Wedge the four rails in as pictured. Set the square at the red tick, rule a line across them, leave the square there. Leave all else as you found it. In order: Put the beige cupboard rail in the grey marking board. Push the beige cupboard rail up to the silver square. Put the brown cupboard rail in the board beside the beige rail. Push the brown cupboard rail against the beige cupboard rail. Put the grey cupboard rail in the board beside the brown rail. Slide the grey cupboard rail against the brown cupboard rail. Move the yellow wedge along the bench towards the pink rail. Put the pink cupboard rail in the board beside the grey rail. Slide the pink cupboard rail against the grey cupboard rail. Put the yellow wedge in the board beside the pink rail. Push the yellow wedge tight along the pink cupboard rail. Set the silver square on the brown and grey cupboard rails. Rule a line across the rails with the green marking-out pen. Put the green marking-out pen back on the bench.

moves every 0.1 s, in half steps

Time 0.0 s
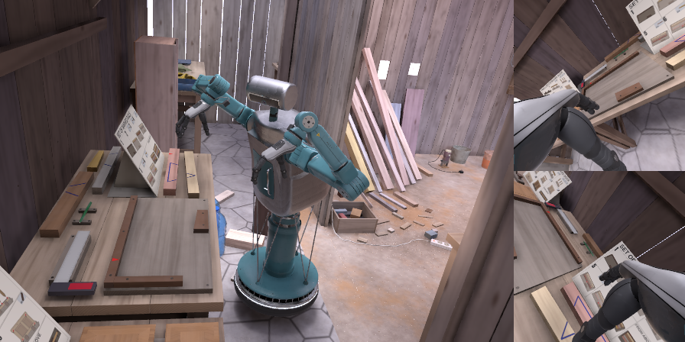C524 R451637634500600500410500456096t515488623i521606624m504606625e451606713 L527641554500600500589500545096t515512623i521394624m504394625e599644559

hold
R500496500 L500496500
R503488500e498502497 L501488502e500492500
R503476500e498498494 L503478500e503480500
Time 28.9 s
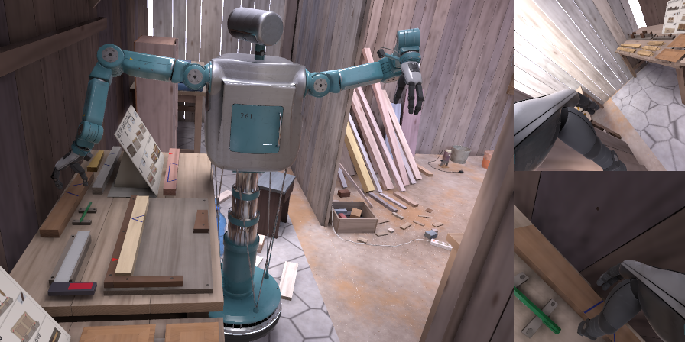C524 R349675576512598513401513489073t515503624i521591626m504591626e377569619 L630573566500600500487500599096t515512623i521394624m504394625e643558653

R473536520501500498500
R487530508
R495520504
R500510500
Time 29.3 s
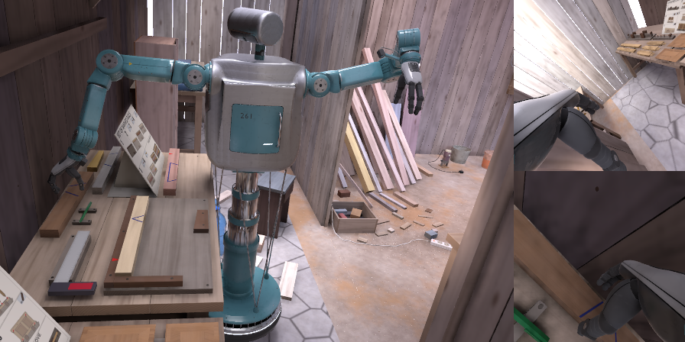C524 R345682579513598514402514489073t515503624i521591626m504591626e377573618 L630573566500600500487500599096t515512623i521394624m504394625e643558653

hold
hold
R500500500
hold
R500506500
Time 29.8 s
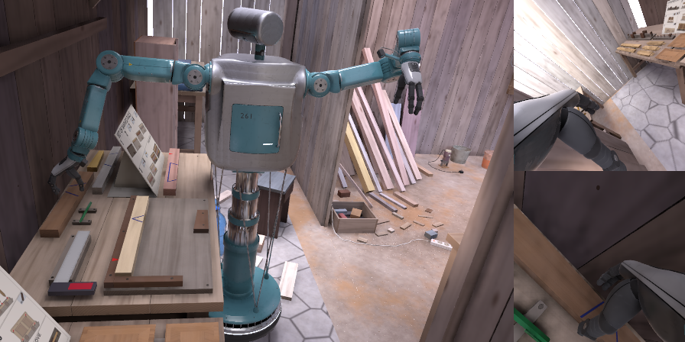C524 R345682579512598514402514489073t515503624i521591626m504591626e377574618 L630573566500600500487500599096t515512623i521394624m504394625e643557653

R498512499
R497524500
R497532500
R498536499
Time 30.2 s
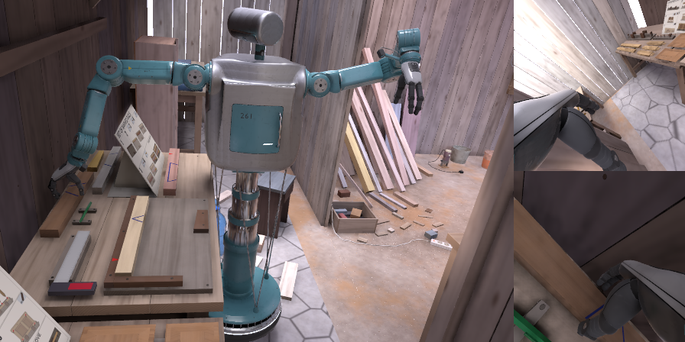C524 R344688579513598514402514489073t515503624i521591626m504591626e377578618 L630573566500600500487500599096t515512623i521394624m504394625e643557653

R498534499t500504500i500498500m500497500
R498524499t500509500i500492500m500492500
R500514500t500513500i500489500m500488500
Rt500512500i500489500m500488500
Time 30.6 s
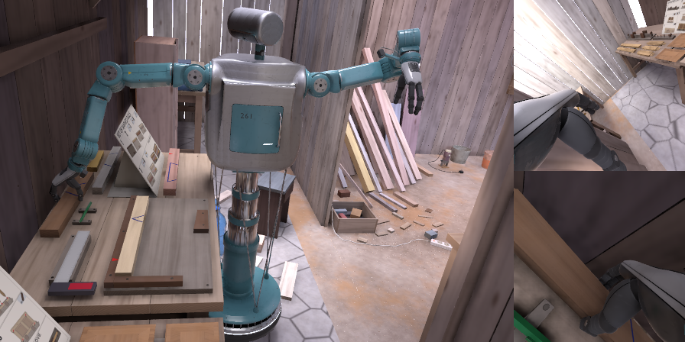C524 R345692579513598514402514489057t515510624i521582626m504582626e377583617 L630573566500600500487500599096t515512623i521394624m504394625e643557653

Rt500502500i499500500m500500499
Rt501514499i500495500m500499499
Rt502528495i499486498m500495498
Rt503537492i500479496m500490498
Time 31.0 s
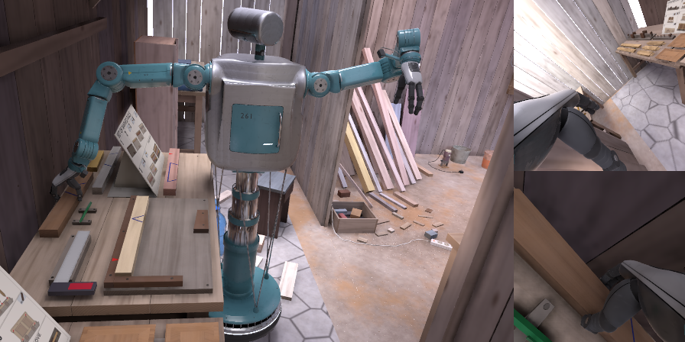C524 R344692579512598514402514489054t515513624i521582626m504582625e377583617 L630573566500600500487500599096t515512623i521394624m504394625e643557653

Rt503534492m500489498
Rt503537490i500474495m500485497
R500494500i499475495
R500484500
R498464499
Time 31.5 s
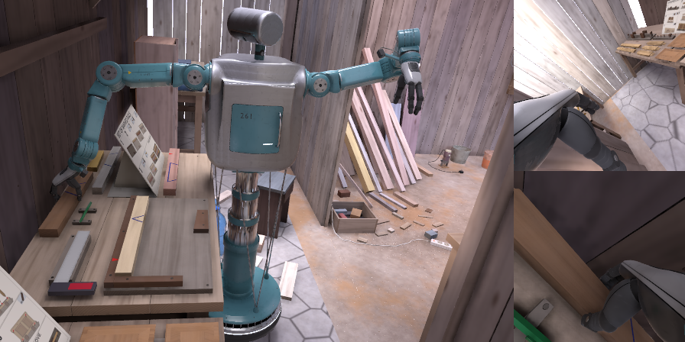C524 R344691579512598514402514489052t515514624i521581625m504581625e377582617 L630573566500600500487500599096t515512623i521394624m504394625e643558653

R501448496
R505434486
R509434472t502535491i500476495
R514442448
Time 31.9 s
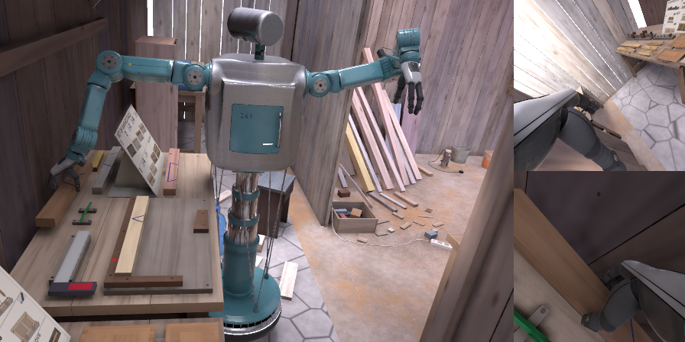C524 R345679576512598514402514489052t516514624i521581625m504581625e377573618 L630573566500600500487500599096t515512623i521394624m504394625e643557653

R523456427t502533491i500477495m500487497
R529470404t502533492i499478496
R535480391t502532492
R538484386
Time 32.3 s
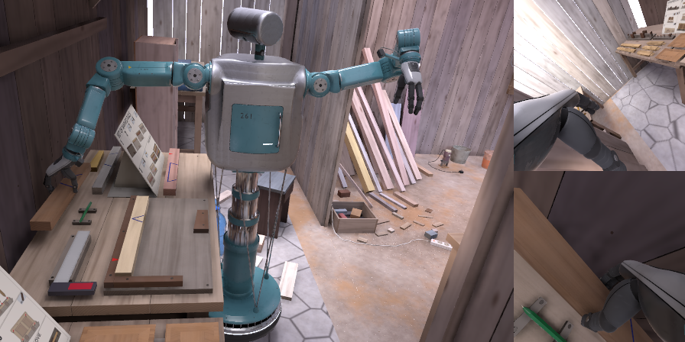C524 R351673557513598514402514489053t515514624i521581625m504581625e377582615 L630573566500600500487500599096t515512623i521394624m504394625e643557653

R543484390e525582444
R555484404
R570482417
R587484438
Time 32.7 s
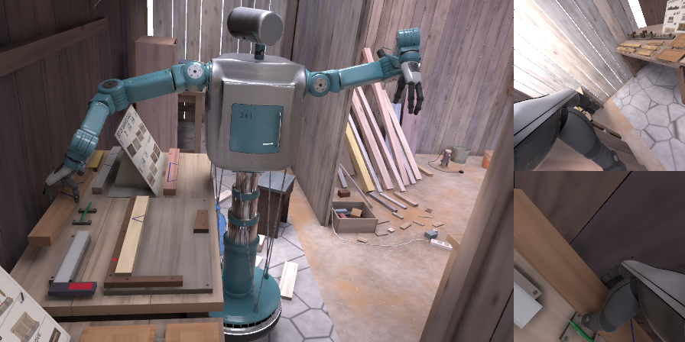C524 R363670536513598514402514489053t515514624i521581625m504581625e384597603 L630573566500600500487500599096t515512623i521394624m504394625e643557653

R601482453
R613484470
R619488482
R622494492
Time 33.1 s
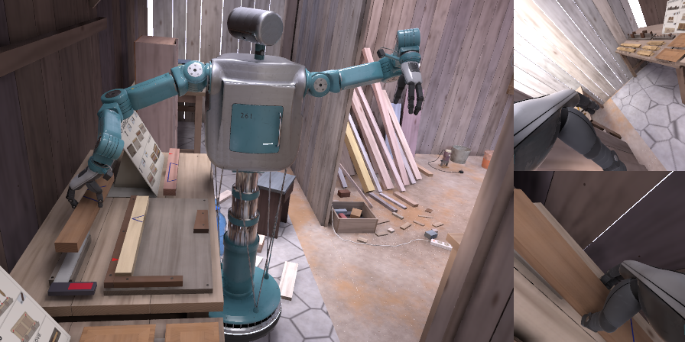C524 R386667529512598514402514489053t515514624i521581625m504581625e389603595 L630573566500600500487500599096t515512623i521394624m504394625e643557653

R622500497e527524470
R623504503500498500500e531526468
R622506507e538532469
R621508509e546536469
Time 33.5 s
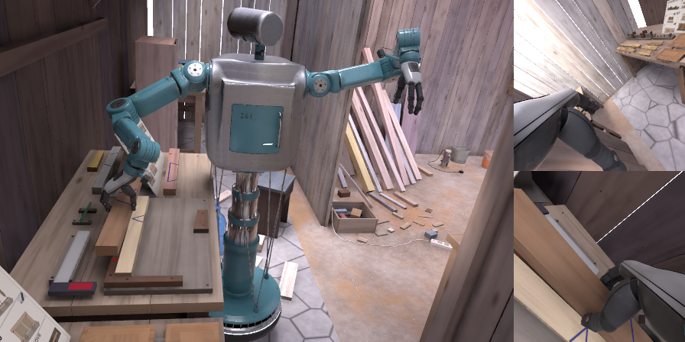C524 R413668529512598514402513488053t515513624i521581625m504581625e396609589 L630573566500600500487500599096t515512623i521394624m504394625e643557653

R617512511501498498500e550536467
R603518510t501532492e547530471
R584524508e540518473
R556526505e530512480
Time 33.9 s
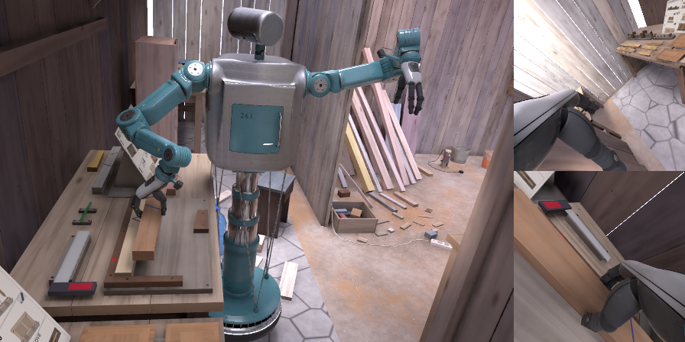C524 R435672531512598514402514487053t515513624i521581625m504581625e406616582 L630573566500600500487500599096t515512623i521394624m504394625e643557653

R535526504e520512490
R516520502
R506512499498498499500
R500504500
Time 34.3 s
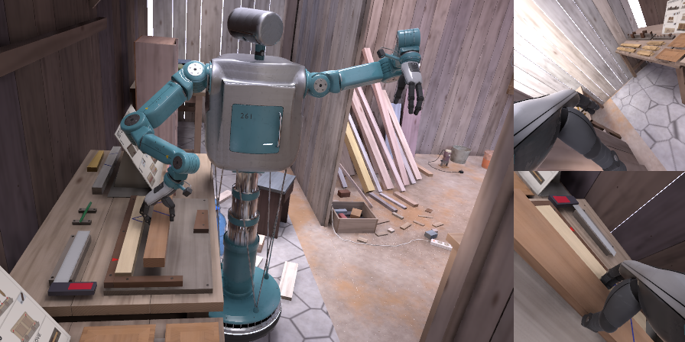C524 R440677532512598514402514487053t515513624i521581625m504581625e410618581 L630573566500600500487500599096t515512623i521394624m504394625e643557653

R499500502500500500500
hold
hold
R500504500
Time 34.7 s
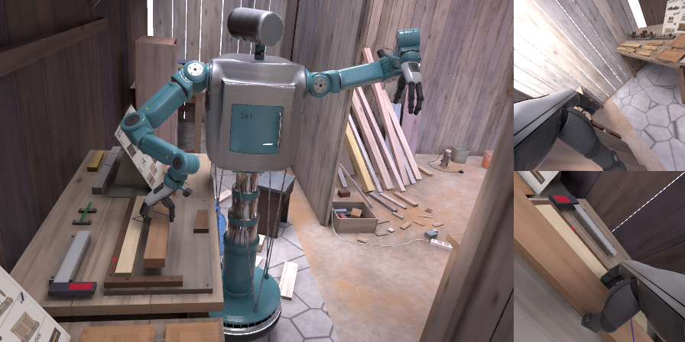C524 R439678532512598514402514487053t515513624i521581625m504581625e409618581 L630573566500600500487500599096t515512623i521394624m504394625e643557653

R502514501
R502526504
R500532503
R500532500
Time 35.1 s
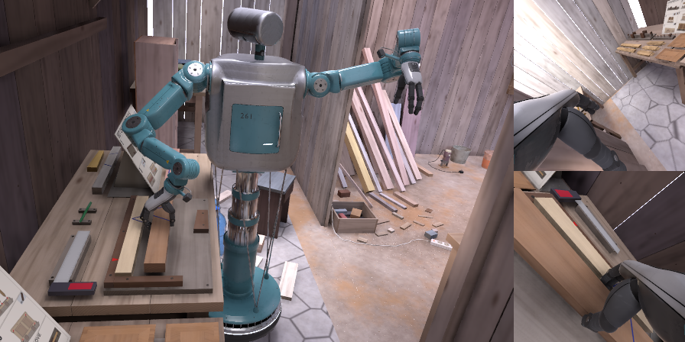C524 R440683532512598514402514487053t515513624i521581625m504581625e411620582 L630573566500600500487500599096t515512623i521394624m504394625e643558653

R502526497
R503516492
R501508488
R501502488
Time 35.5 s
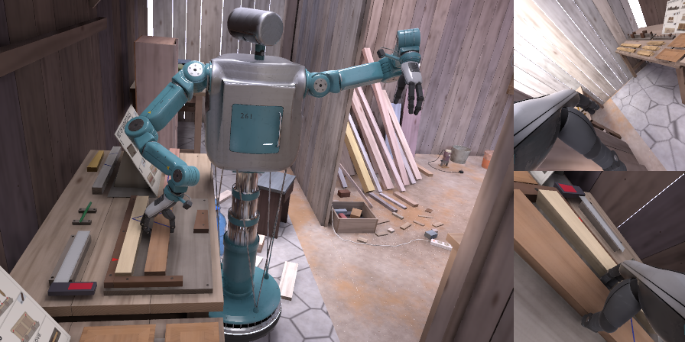C524 R440688531512598514402514487053t515513624i521581625m504581625e413622582 L630573566500600500487500599096t515512623i521394624m504394625e643557653

R502502491t501524496i500484498m501490499
Rt500508500i500495500m500497500
Rt501500500i500501500m500501500
Rt501499500i500501500m500501500
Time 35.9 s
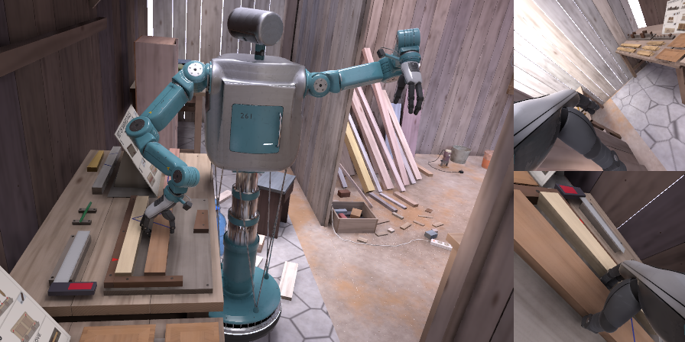C524 R440688530512598514402514487055t514512625i520582626m504582625e414622581 L630573567500600500487500599096t515512623i521394624m504394625e643558653

Rt501499500i500502500m500502500
Rt501498500i500502500m500502500
Rt501494500i500505500m500505500
Rt501495500i501505500
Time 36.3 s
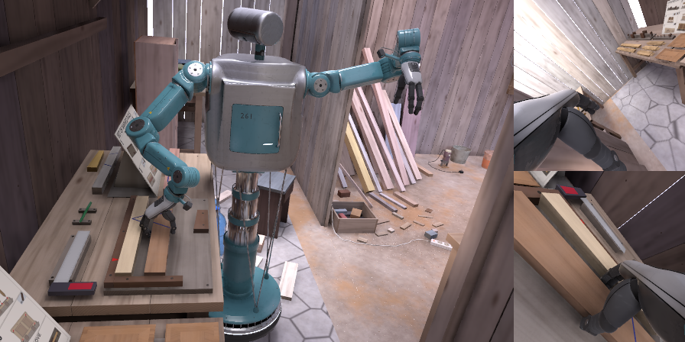C524 R440688530512598514402514487062t515508625i520585626m504585625e414622581 L630573566500600500487500599096t515512623i521394624m504394625e643558653

Rt500498500
R500500500498500506500m500503500
R500498500496500512500t500502500i501502500
R503494502493500520500i500500499m501503500
